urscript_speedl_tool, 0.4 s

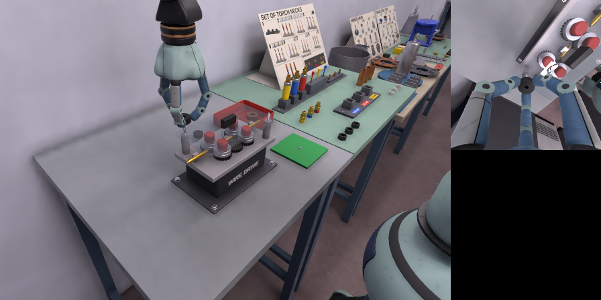R -79 284 505, -1 100 0, 81 1 -59, 24, tips 0 -19 146, 19 11 146, -16 10 146. Base. Camera 467, 2 59 81, 100 -3 0

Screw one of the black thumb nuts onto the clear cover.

speedl(in_tool([0.001, 0.003, 0.012, 0.00, -0.01, -0.03]), a=5)
rq_move(239)
set_thumb([0.000, 0.000, 0.000])
set_index([-0.001, -0.004, -0.002])
set_middle([-0.001, -0.003, 0.000])
set_base([0.000, 0.000, 0.000])
